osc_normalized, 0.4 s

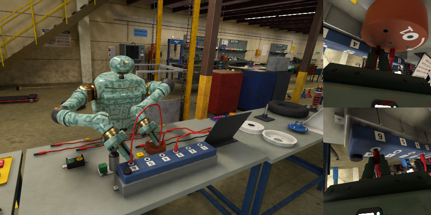R 718 -160 131, 56 45 -70, -64 77 -1, 16. L 615 45 106, 61 36 -70, -51 86 0, 11. Base. Camera 1445 -431 627, -82 48 -31, 49 87 6

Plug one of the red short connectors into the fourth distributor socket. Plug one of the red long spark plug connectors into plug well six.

[0.004, 0.006, -0.065, -0.019, 0.016, -0.006, 0.99, 0.003, 0.005, -0.046, -0.013, 0.016, 0.000, 1.00, 0.000, 0.000, 0.000]
